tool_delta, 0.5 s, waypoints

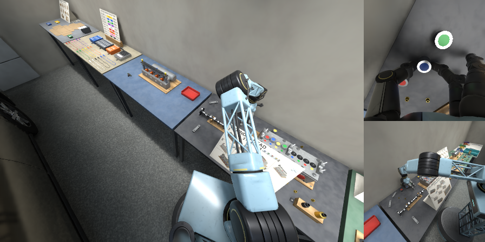R 539 909 701, 0 100 0, -14 0 -99, 29, tips 0 -28 175, 30 106 171, 0 24 178, -30 106 170. Base. Camera 937, 0 82 57, 100 0 0

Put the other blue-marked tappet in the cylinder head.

R508512427500500501485t500509497i500492504m500486496r500488506 B500500500
